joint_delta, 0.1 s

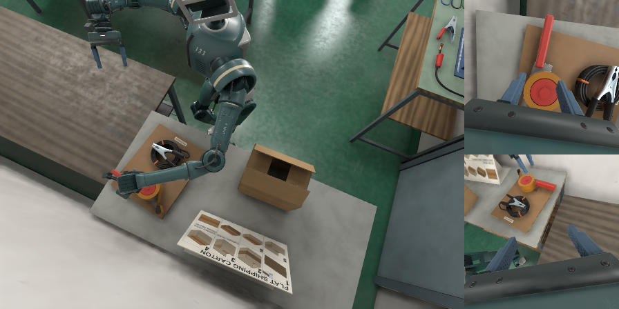R joints 71 48 -45 112 -82 76 -11, 458 -99 310, 24 70 -67, 95 -32 0, 92. L joints 74 50 -61 65 -92 87 -46, 586 361 145, 17 -28 -94, -85 -53 1, 56. Torso joints 421. Base. Camera 328 710 1162, -16 -27 -95, -90 44 3

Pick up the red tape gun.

L498495498497497495501500 B500500500
